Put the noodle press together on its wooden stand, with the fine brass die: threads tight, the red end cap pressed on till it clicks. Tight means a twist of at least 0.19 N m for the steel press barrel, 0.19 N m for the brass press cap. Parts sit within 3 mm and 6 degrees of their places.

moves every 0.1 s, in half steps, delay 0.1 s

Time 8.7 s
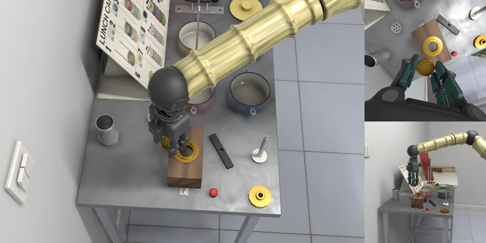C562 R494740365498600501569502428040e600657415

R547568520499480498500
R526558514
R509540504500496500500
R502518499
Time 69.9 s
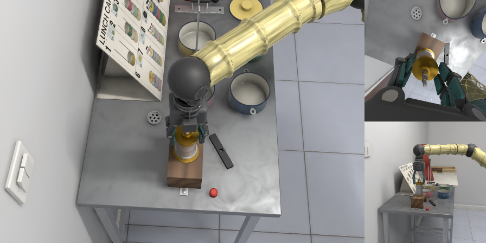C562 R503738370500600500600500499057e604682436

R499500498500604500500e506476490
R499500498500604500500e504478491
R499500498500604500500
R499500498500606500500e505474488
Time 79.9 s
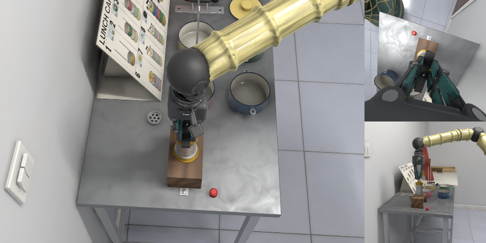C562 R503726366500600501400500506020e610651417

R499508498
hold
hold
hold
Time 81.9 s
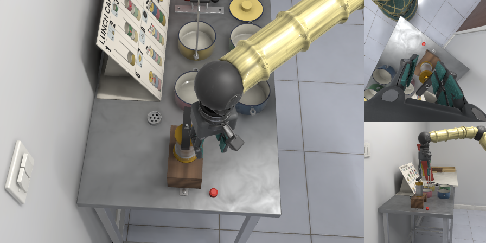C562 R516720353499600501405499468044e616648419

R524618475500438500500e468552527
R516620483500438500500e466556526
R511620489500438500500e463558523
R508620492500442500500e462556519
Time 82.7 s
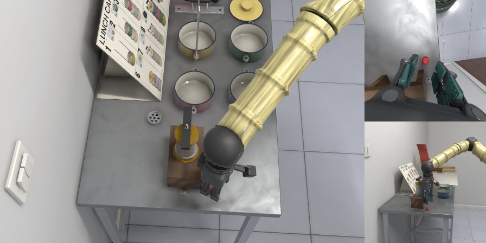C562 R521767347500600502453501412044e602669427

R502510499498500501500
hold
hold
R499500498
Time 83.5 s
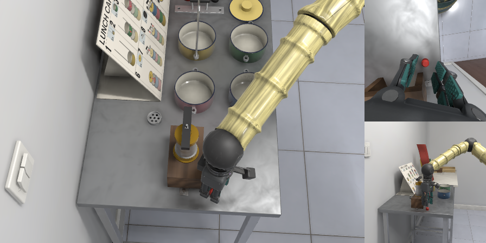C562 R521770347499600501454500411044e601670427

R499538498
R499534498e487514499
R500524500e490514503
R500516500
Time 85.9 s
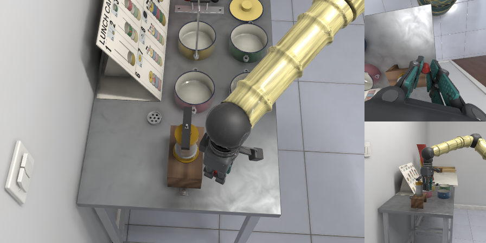C562 R521740347499600501453500411018e609662427

R467410538e514486496
R456422551e505490497
R447436564e499496498
R442452570e493502498
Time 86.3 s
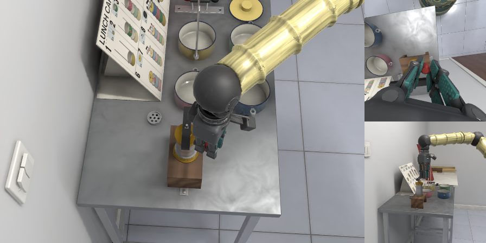C562 R514721356500600501453500412018e612659426

R446476562e489508499
R457496549
R475512530
R491520511
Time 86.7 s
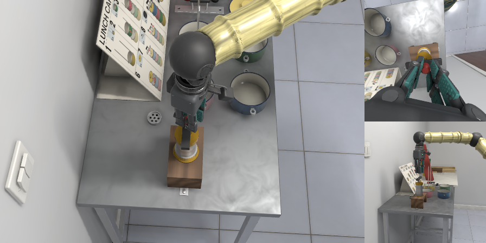C562 R503717369500600501453501412018e610660425

R498516501
R500506500
hold
hold
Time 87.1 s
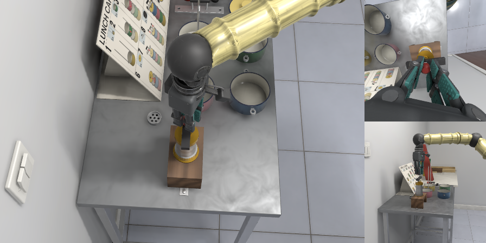C562 R503719370500600501453501412018e609661426

R499500498
hold
hold
hold
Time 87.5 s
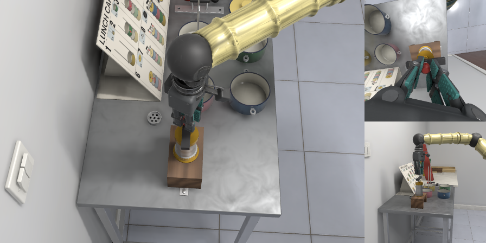C562 R503719370500600501453501412018e609661426

R499506498
R499514498
R500518500
R502518499
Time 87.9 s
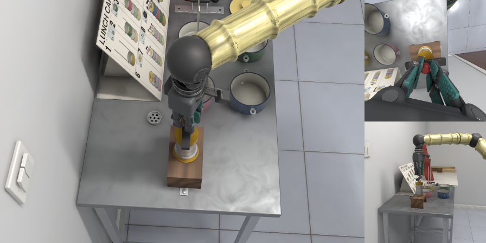C562 R503721370500600501453501412018e609661426

R502516499
R500518500
R500518500e496512507
R500518500
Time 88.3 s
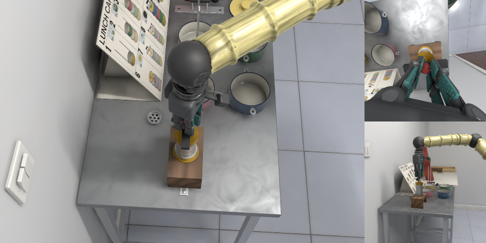C562 R503725370500600501453501412018e609662426

R500518500
hold
R500508500
R500500500
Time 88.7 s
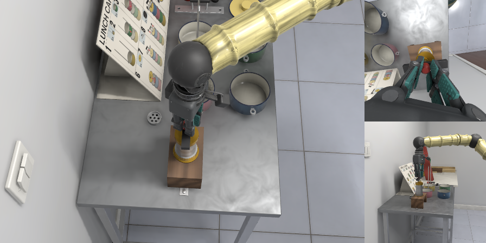C562 R503725370499600501453501412018e609663427

R500492500
R500486500
hold
R501494498
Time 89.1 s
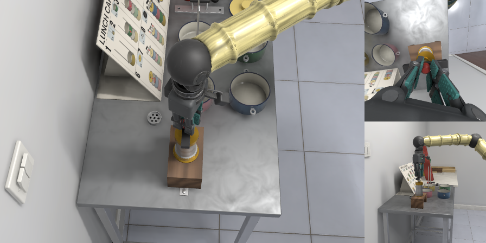C562 R503723370500600501453501412018e609662427

hold
hold
R499502498
R499506498
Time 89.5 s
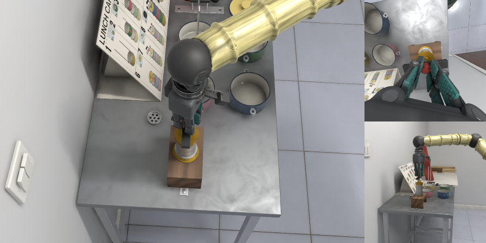C562 R503723370500600501453501412018e609662426

R500508500
R500506500500500500522
hold
hold
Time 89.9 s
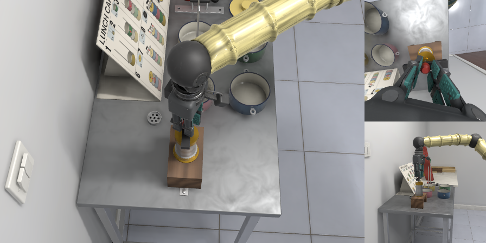C562 R503725370500600501453501412032e609662427

hold
R501496498
R501478498
R501454498e505490497
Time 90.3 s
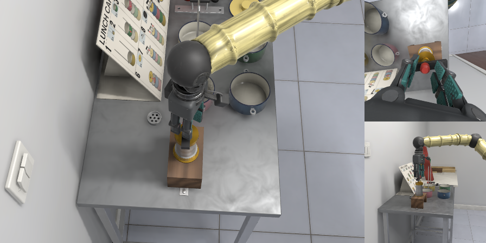C562 R503724370500600501453501412040e609662427

R509432495e511484493
R518422491e518476491
R534420480e527472493
R547428473e532472496
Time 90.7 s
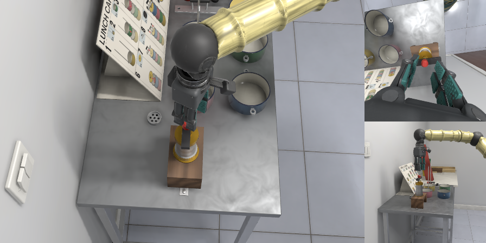C562 R505709368499600501453500412040e611659425

R545450475e529480498
R533470483e519488501
R516488491
hold
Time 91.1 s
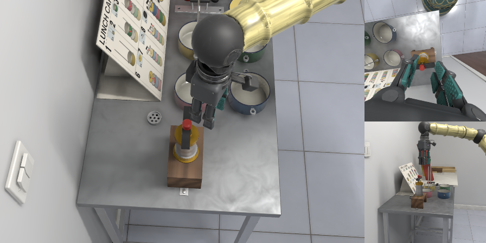C562 R514700364499600501453501412040e617654425

R499500498
hold
hold
hold
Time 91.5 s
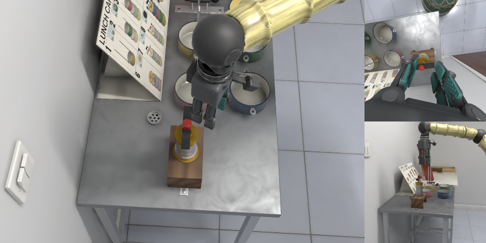C562 R514700364500600501453501412040e617654425

hold
hold
hold
hold
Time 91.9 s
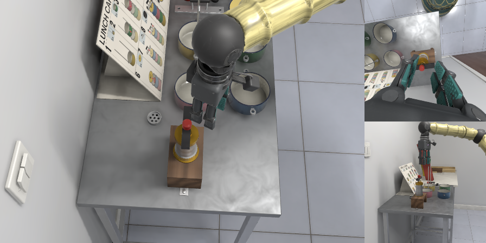C562 R514700364500600501453501412040e617654425

hold
hold
hold
hold
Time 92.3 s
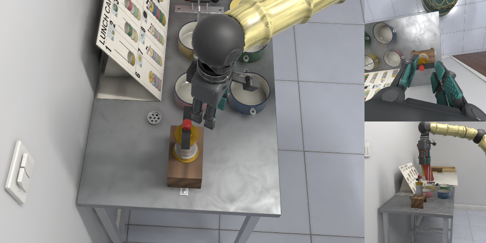C562 R514700364500600501453501412040e617654425

hold
hold
hold
hold
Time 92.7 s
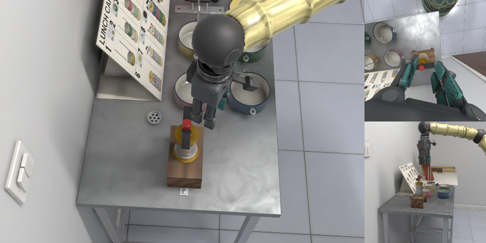C562 R514700364500600501453501412040e617654425

done
